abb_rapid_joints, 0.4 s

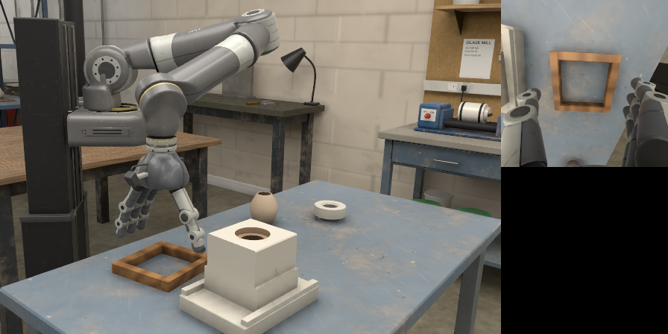R joints 4 73 -76 134 64 81 61, 199 -353 82, 0 0 -100, -78 63 0, 152, tips 0 -93 176, 30 91 178, 0 91 178, -30 90 178. Torso joints 894. Base. Camera 242 -1331 459, 14 96 -23, 99 -13 3
MoveAbsJ [4.0,73.3,-75.8,133.6,64.2,80.8,60.8], vmax, fine, tool0;
g_MoveTo 152.3;
Set_thumb [0.0,-92.7,175.6];
Set_index [30.3,90.7,178.1];
Set_middle [0.0,90.5,177.9];
Set_ring [-30.3,90.3,178.2];
Set_torso [893.7];
Set_base [0.0,0.0,0.0];

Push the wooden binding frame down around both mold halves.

MoveAbsJ [4.9,75.4,-73.1,132.9,67.8,80.0,60.3], vmax, fine, tool0;
g_MoveTo 151.8;
Set_thumb [0.0,-92.5,175.5];
Set_index [30.3,90.7,178.2];
Set_middle [0.0,90.4,177.9];
Set_ring [-30.3,89.5,178.2];
Set_base [0.1,0.0,0.0];
